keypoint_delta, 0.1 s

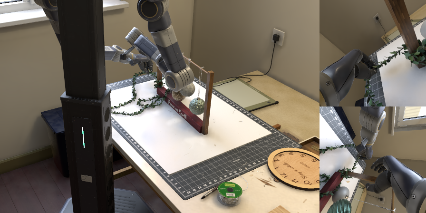R -20 807 1840, 62 73 30, -43 0 90, 52, tips 15 13 124, 21 80 125, 4 81 125, -13 81 122, -27 83 109. L -30 959 1988, 37 91 21, -75 42 -51, 0, tips 16 -41 124, 22 -52 126, 6 -52 126, -12 -47 122, -28 -49 109. Camera 1088, 1 51 86, 100 -3 0

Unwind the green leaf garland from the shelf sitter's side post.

R520518512502496515499496504t500501500m500500500r500500500l500500500 L500500500t505461476i497524488m499512493r500500500l500500500
